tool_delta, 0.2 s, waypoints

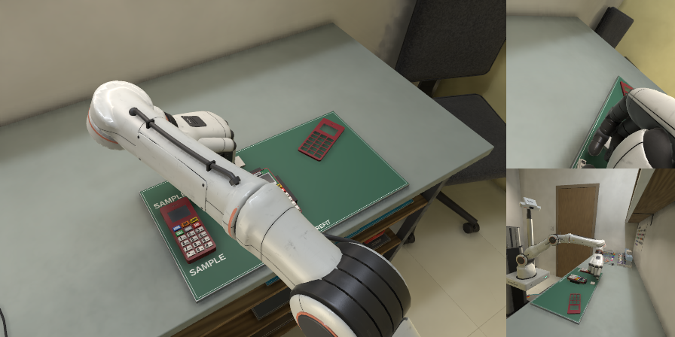R -74 665 547, 6 100 4, 78 -7 62, 4, tips 24 48 155, 25 86 157, 9 62 105, -14 57 93, -30 55 85. Base. Camera 688, 3 77 63, 100 -5 0

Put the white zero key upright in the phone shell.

R502500504500501500499t500500501i500500500m500500500r500500499l500500500
